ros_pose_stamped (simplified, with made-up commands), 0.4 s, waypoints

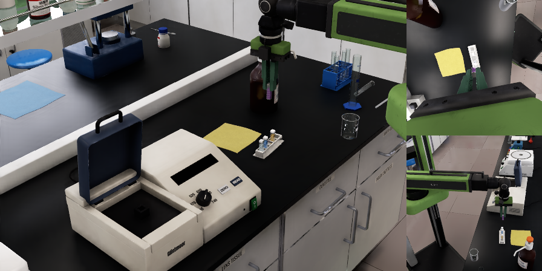R 507 383 1026, 0 0 -100, -73 -69 0, 12. Camera -1068 906 1813, 85 -17 -50, -21 -98 -3
pose: {position: {x: 0.5068, y: 0.3830, z: 1.0256}, orientation: {x: 0.919, y: -0.395, z: 0.000, w: 0.000}}
gripper: {position: 0.0119}

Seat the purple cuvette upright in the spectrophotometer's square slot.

pose: {position: {x: 0.3826, y: 0.4698, z: 1.0255}, orientation: {x: 0.974, y: -0.227, z: -0.001, w: -0.002}}
gripper: {position: 0.0085}
